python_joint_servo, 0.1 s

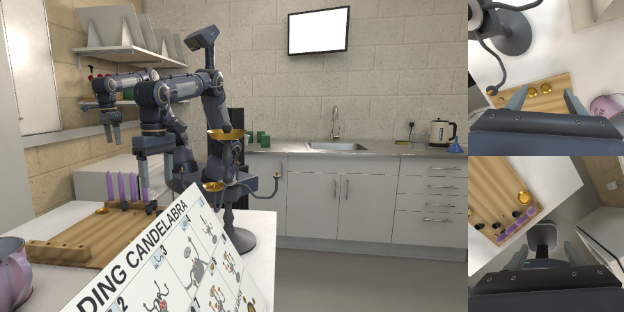R joints -35 28 -9 80 -12 86 27, 444 -68 1168, -8 -1 -100, 4 -100 0, 73. L joints 4 32 -23 60 -6 82 82, 528 433 1122, 0 0 -100, 97 25 0, 73. Torso joints 573. Base. Camera 877 1089 1330, -68 -70 -20, -71 70 -1
right.servo_j([-0.604, 0.487, -0.155, 1.395, -0.211, 1.496, 0.469])
right.gripper.move(0.073)
left.servo_j([0.071, 0.562, -0.409, 1.041, -0.107, 1.430, 1.425])
left.gripper.move(0.073)
torso.move(0.573)
base.move(0.000, 0.000, 0.000)

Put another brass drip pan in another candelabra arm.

right.servo_j([-0.582, 0.666, -0.142, 1.206, -0.176, 1.547, 0.455])
left.servo_j([0.045, 0.594, -0.373, 1.140, -0.126, 1.316, 1.346])
